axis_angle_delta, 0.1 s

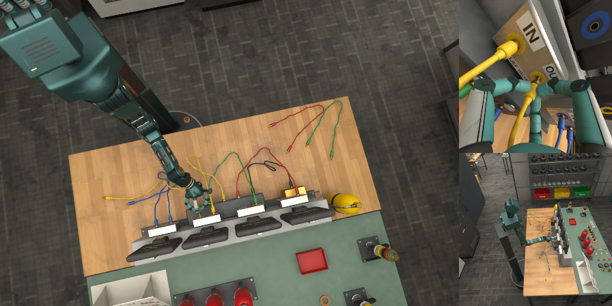R 562 -76 161, 80 -43 -41, -22 -85 47, 13, tips 0 -18 136, 9 5 132, -14 8 135. Base. Camera 571 113 1482, -11 9 -99, 62 78 0

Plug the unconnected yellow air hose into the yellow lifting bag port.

position: 0.3 0.1 0.3; rotation: -0.25 -0.52 -0.81 0.1; gripper: 0.0; thumb: -0.1 2.0 -1.6; index: -1.6 -0.6 -1.1; middle: 2.4 -1.7 -2.7
base: 0.0 0.0 0.0
